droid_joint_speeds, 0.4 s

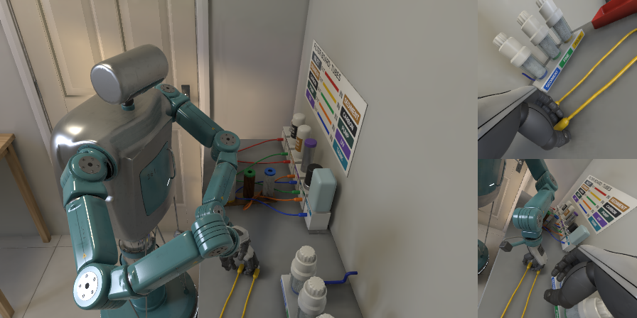R joints 62 50 -27 96 93 -97 -37, 485 -279 222, 0 0 -100, 29 96 0, 27, tips 15 26 125, 21 68 126, 4 68 126. L joints 78 -14 -99 70 37 -80 90, 476 -146 15, 0 3 -100, -100 5 0, 27, tips 15 -26 124, 21 -68 126, 4 -68 125. Torso joints 313. Base. Camera 625 -810 928, -20 79 -58, 96 27 3

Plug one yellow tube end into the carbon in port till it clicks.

[0.00, 0.00, 0.00, 0.00, 0.00, 0.00, 0.00, 0.72, 0.000, 0.000, 0.000, 0.000, 0.000, 0.000, 0.000, 0.000, 0.000, 0.00, 0.00, 0.00, 0.00, 0.00, 0.00, 0.00, 0.85, 0.000, -0.014, 0.003, 0.000, 0.022, 0.001, 0.000, 0.023, 0.000, 0.000, 0.000, 0.000, 0.000]
